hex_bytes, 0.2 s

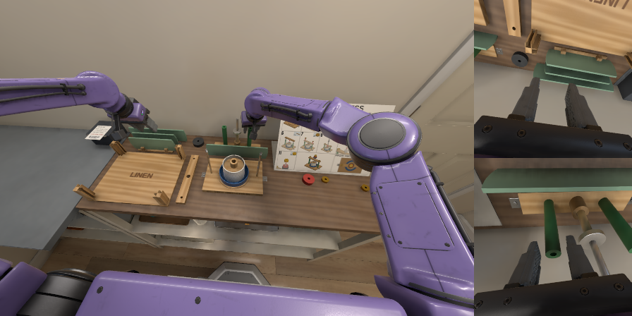R 61 475 554, -4 91 42, -99 0 -10, 40. L -329 380 455, 3 91 42, -100 0 8, 40. Base. Camera 604, 0 78 63, 100 0 0

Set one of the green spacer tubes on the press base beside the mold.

7FF80382E800800800931800800800800800800930800800800
